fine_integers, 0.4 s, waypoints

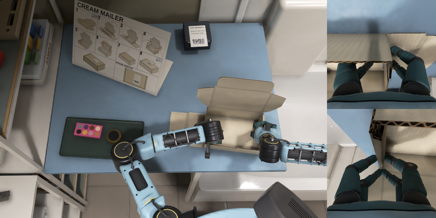R 482 -130 932, 66 -15 -73, 10 99 -11, 13, tips 19 -16 131, 19 14 132, -19 6 130, -19 -4 130. L 455 87 884, 28 -3 -96, 9 100 0, 38, tips 19 27 131, 19 -27 131, -19 -27 131, -19 28 131. Base. Camera -14 242 2159, 41 2 -91, 5 -100 0
48194,-12969,93236,683,24031,-1792,1349,1885,-1550,13081,1857,1419,13160,-1857,560,13020,-1857,-398,13034,45454,8690,88353,1303,28505,-226,3815,1857,2724,13099,1857,-2711,13118,-1857,-2747,13061,-1857,2751,13101,0,0,0

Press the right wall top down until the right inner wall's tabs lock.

48104,-13215,93009,1053,24064,-390,1353,1883,-1519,13044,1857,1439,13164,-1857,-2537,10894,-1857,2597,10883,45717,8667,87557,1380,29996,-24,4223,1866,2897,13198,1857,-2986,13197,-1857,-2757,13054,-1857,2761,13094,-3,6,4
